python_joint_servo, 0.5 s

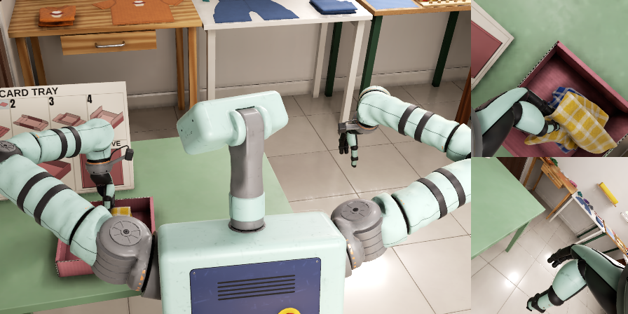R joints 102 106 -72 121 117 -84 65, 488 -344 157, -17 0 -99, 99 1 -17, 67, tips 13 -1 105, 18 79 106, 3 80 105. L joints 116 81 -105 105 151 -104 73, 426 281 66, -84 -1 -54, -54 0 84, 0, tips 10 -31 105, 19 -39 105, 5 -42 106. Torso joints 126. Base. Camera -636 157 972, 81 -14 -57, -16 -99 3
right.servo_j([1.784, 1.857, -1.260, 2.110, 2.039, -1.459, 1.142])
right.gripper.move(0.067)
right.move_thumb(0.013, -0.001, 0.105)
right.move_index(0.018, 0.079, 0.106)
right.move_middle(0.003, 0.080, 0.105)
left.servo_j([2.019, 1.416, -1.835, 1.841, 2.628, -1.811, 1.278])
left.gripper.move(0.000)
left.move_thumb(0.010, -0.031, 0.105)
left.move_index(0.019, -0.039, 0.105)
left.move_middle(0.005, -0.042, 0.106)
torso.move(0.126)
base.move(0.000, 0.000, 0.000)

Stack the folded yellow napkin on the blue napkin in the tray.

right.move_thumb(0.013, 0.000, 0.105)
left.servo_j([2.000, 1.396, -1.831, 1.814, 2.614, -1.799, 1.262])
left.move_thumb(0.015, -0.050, 0.097)
left.move_index(0.016, -0.029, 0.100)
left.move_middle(0.004, -0.034, 0.102)
